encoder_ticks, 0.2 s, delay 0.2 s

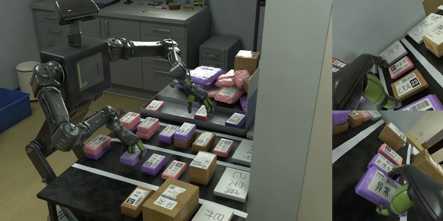R joints 61 28 -105 126 11 -89 97, 354 -32 56, 7 1 -100, 99 15 7, 65, tips 15 7 125, 24 87 125, 6 87 125, -10 40 59, -21 39 54. L joints 72 63 -80 114 42 -68 67, 518 282 182, 8 1 -100, -99 -14 -8, 84, tips 15 3 124, 24 -96 126, 7 -97 125, -10 -40 66, -21 -39 60. Torso joints 413. Base. Camera 1377 -1248 1073, -51 74 -45, 83 56 -2
2739,2368,859,3482,2176,1039,3157,65,15,7,125,24,87,125,6,87,125,-10,40,59,-21,39,54,2872,2762,1133,3346,2531,1272,2811,84,15,3,124,24,-96,126,7,-97,125,-10,-40,66,-21,-39,60,413,0,0,2048

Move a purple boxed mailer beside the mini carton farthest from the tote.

2820,2556,879,3557,2243,1149,3086,50,17,42,118,23,69,124,6,70,122,-11,42,56,-21,40,52,2872,2763,1133,3346,2531,1272,2811,85,15,4,124,24,-96,126,7,-97,125,-10,-40,66,-21,-39,60,413,0,0,2048
